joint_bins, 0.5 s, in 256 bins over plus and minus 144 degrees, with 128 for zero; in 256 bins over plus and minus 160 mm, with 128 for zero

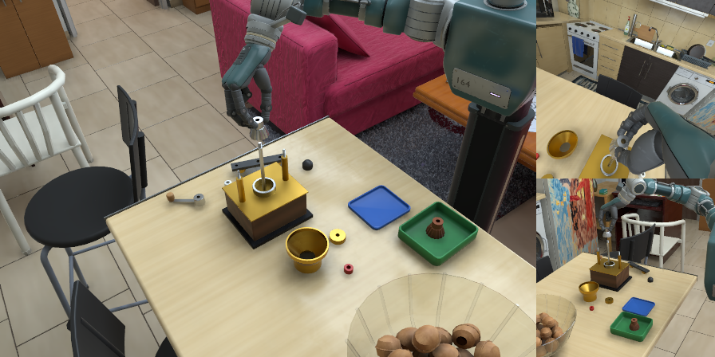R joints 98 63 -77 108 80 -72 62, 567 -184 266, 4 35 -94, 99 -13 -1, 14, tips 15 31 124, 24 60 125, 6 61 125, -10 43 56, -22 41 51. Torso joints 679. Camera 1013 424 796, -45 -59 -67, -76 65 -7

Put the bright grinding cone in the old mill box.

127 128 128 129 127 129 128 1 128 128 128 128 128 128 128 128 128 128 128 128 128 128 128 128
